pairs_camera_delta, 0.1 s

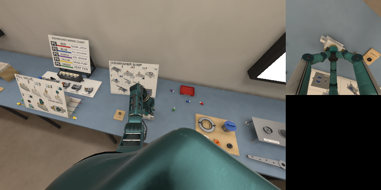R 28 115 873, -1 58 82, -97 -19 12, 19, tips 0 -18 151, 14 8 151, -17 10 151. Base. Head -49 54. Camera 1716, 0 -58 -81

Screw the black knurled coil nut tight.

position x=+0 y=-2 z=+0 rotation rx=-0.3 ry=+14.9 rz=+21.0 grip=+2 thumb thumb_x=+0 thumb_y=+30 thumb_z=-19 index index_x=-34 index_y=-20 index_z=-29 middle middle_x=+35 middle_y=-21 middle_z=-29 | base forward=+0 left=+0 turn_left=+0.0
